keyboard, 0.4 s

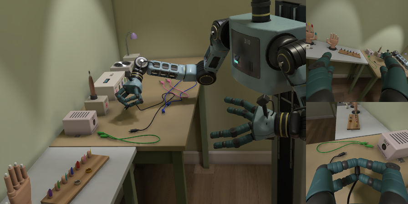R -188 650 1581, -33 54 -78, -92 0 39, 0, tips 19 -4 110, 19 6 111, -19 11 109, -19 -9 109. L 135 457 934, -89 7 46, 41 -32 85, 112, tips 19 66 131, 19 -66 131, -19 -66 131, -19 66 131. Base. Camera 1528, -4 38 93, 99 11 0

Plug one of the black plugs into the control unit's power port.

R> r7 w67 e16
